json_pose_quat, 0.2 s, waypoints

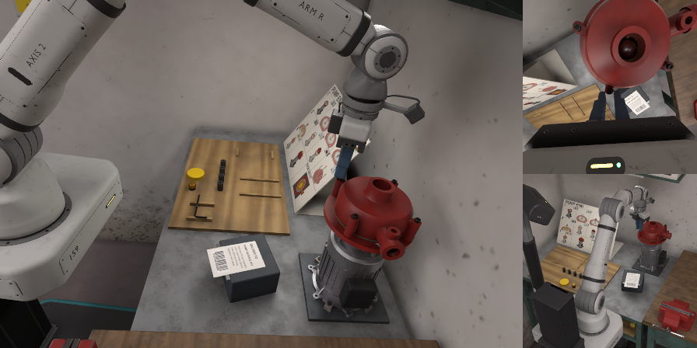R 667 97 300, 0 0 -100, -24 -97 0, 14. Base. Camera 507 -429 637, 1 82 -58, 99 7 11
{"arm": {"position": [0.667, 0.097, 0.300], "rotation": [0.000, 0.993, -0.121, -0.001], "gripper": 0.014}, "base": [0.000, 0.000, 0.000]}

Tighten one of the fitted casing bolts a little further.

{"arm": {"position": [0.667, 0.097, 0.292], "rotation": [-0.001, 0.993, -0.121, 0.005], "gripper": 0.013}}
